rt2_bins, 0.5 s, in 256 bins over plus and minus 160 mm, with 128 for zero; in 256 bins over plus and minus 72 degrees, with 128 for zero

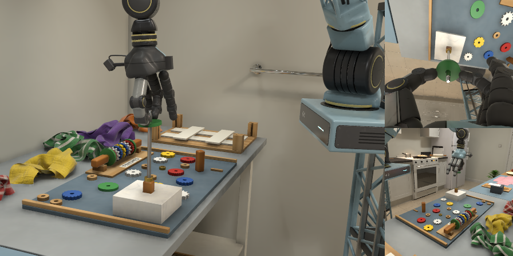R 610 233 1023, -9 2 -100, -21 -98 0, 46, tips 0 -37 160, 30 95 176, 0 32 161, -30 97 176. Camera 495 1294 1243, 1 -98 -22, -100 -2 4

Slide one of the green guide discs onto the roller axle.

0 129 127 89 134 159 129 203 128 128 128 128 128 128 128 128 128 128 128 128
